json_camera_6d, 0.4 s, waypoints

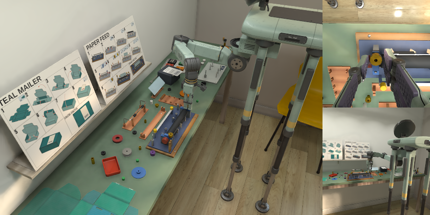R 152 -17 1571, 0 80 60, -42 55 -72, 29. Base. Camera 1826, 0 -80 -61
{"arm": {"position": [0.152, -0.017, 1.571], "rotation": [0.906, 0.257, -0.337, -0.423, 0.546, -0.723], "gripper": 0.029}, "base": [0.000, 0.000, 0.000]}

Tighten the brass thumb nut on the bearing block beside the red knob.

{"arm": {"position": [0.152, -0.016, 1.571], "rotation": [0.948, -0.194, 0.253, 0.319, 0.571, -0.757], "gripper": 0.029}, "base": [0.000, 0.000, 0.000]}
